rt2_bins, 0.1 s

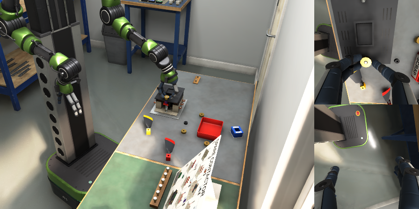R 176 -201 889, 4 -1 -100, 100 -5 4, 126, tips 0 -75 146, 12 74 147, -12 74 147. L 470 201 864, -5 -1 -100, 98 17 -5, 23, tips 0 21 145, 12 -19 147, -12 -19 147. Base. Camera 1186 -874 1732, -48 66 -58, 80 60 2

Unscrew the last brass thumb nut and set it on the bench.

0 128 128 128 128 128 128 0 128 128 128 128 128 128 128 128 128 128 128 128 128 128 128 223 128 127 128 128 128 128 128 128 128 128 128 128
